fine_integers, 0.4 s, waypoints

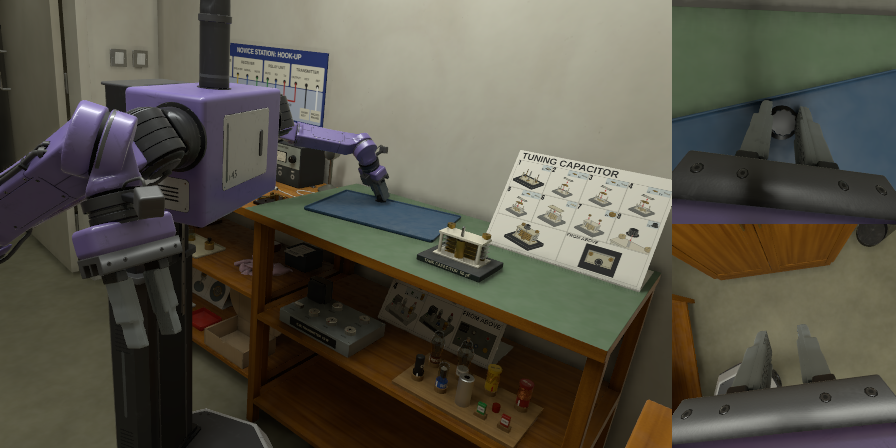R 303 -551 200, 39 -14 -91, -33 -95 1, 31. L 272 766 32, 31 45 -84, 83 -55 0, 27. Base. Camera 622 -971 511, -27 91 -32, 95 31 9
30276,-55102,20036,29526,-4922,6469,3060,27190,76585,3158,-24480,-13156,-7339,2741,0,0,0

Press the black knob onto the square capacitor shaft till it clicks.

30274,-55134,20024,29529,-4923,6470,3060,30503,71940,8666,-25334,-11951,-7604,0,7,0,-2
